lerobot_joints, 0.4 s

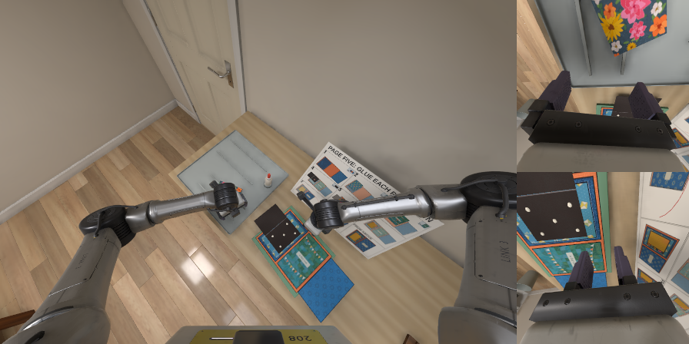R joints 77 46 -126 128 52 -64 51, 310 -208 116, 0 -2 -100, 69 -73 1, 36. L joints 44 33 -82 110 -131 86 -72, 374 106 82, -2 0 -100, 53 -85 -1, 94. Torso joints 536. Base. Head 0 66. Camera 220 0 802, 41 0 -91, 0 -100 0
{"right_j1.pos": 77.2, "right_j2.pos": 46.2, "right_j3.pos": -125.7, "right_j4.pos": 128.0, "right_j5.pos": 52.0, "right_j6.pos": -63.8, "right_j7.pos": 50.9, "right_grip.pos": 38, "left_j1.pos": 44.2, "left_j2.pos": 33.0, "left_j3.pos": -82.3, "left_j4.pos": 109.6, "left_j5.pos": -131.0, "left_j6.pos": 86.1, "left_j7.pos": -72.5, "left_grip.pos": 100, "t1.pos": 536.0, "forward.pos": 0.0, "left.pos": 0.0, "turn_left.pos": 0.0, "pan.pos": -0.1, "tilt.pos": 65.8}

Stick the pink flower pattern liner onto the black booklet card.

{"right_j1.pos": 76.3, "right_j2.pos": 51.7, "right_j3.pos": -123.8, "right_j4.pos": 126.0, "right_j5.pos": 53.2, "right_j6.pos": -62.5, "right_j7.pos": 41.6, "right_grip.pos": 38, "left_j1.pos": 42.6, "left_j2.pos": 31.7, "left_j3.pos": -75.0, "left_j4.pos": 97.5, "left_j5.pos": -130.1, "left_j6.pos": 83.5, "left_j7.pos": -57.7, "left_grip.pos": 100, "t1.pos": 536.0, "forward.pos": 0.0, "left.pos": 0.0, "turn_left.pos": 0.0, "pan.pos": -0.1, "tilt.pos": 65.8}
